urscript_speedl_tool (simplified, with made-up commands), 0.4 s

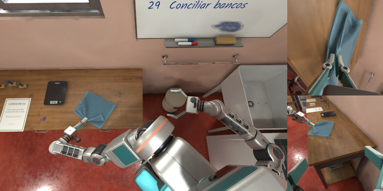R 172 869 230, -85 48 23, 18 -16 97, 144. L -462 1112 152, 39 53 75, 25 -85 47, 3. Camera 1942, 0 95 31, 100 0 0

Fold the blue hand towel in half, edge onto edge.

right: speedl(in_tool([0.000, 0.000, 0.000, 0.00, 0.00, 0.00]), a=5)
right: rq_move(0)
left: speedl(in_tool([0.000, 0.000, 0.000, 0.00, 0.00, 0.00]), a=5)
left: rq_move(220)
